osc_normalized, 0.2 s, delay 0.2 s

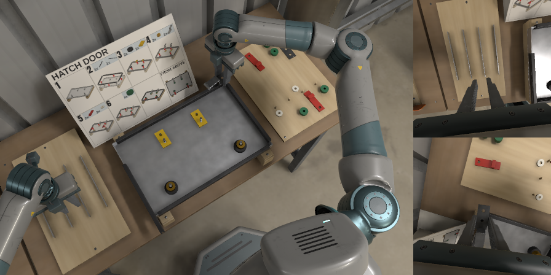R 660 -238 99, 0 0 -100, -99 -16 0, 31. L 518 370 136, 0 0 -100, 0 -100 0, 26. Base. Camera 139 155 1169, 31 -20 -93, -53 -85 0

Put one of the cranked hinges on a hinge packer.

[-0.058, 0.147, 0.014, 0.011, 0.006, -0.465, 0.67, 0.001, 0.002, -0.001, 0.000, 0.000, 0.000, 0.60, 0.000, 0.000, 0.000]
